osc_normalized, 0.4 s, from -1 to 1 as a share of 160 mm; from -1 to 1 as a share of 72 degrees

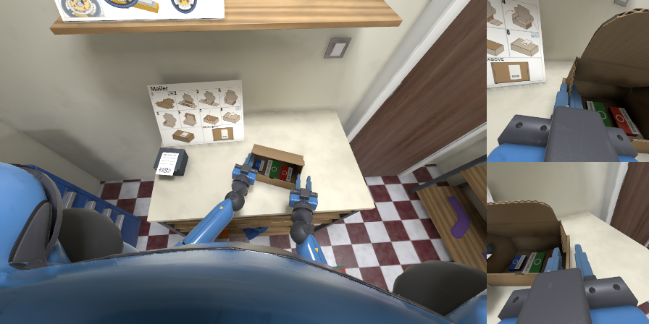R 446 -177 136, 97 -10 -23, -8 -99 12, 28. L 533 42 111, 97 -17 -17, -17 -98 -3, 6. Base. Head 8 60. Camera 102 22 825, 49 6 -87, 14 -99 1

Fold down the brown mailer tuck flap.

[-0.045, -0.074, 0.156, -0.095, 0.076, 0.071, 0.34, 0.000, 0.000, 0.000, 0.000, 0.000, 0.000, 0.93, 0.000, 0.000, 0.000, 0.000, 0.000]
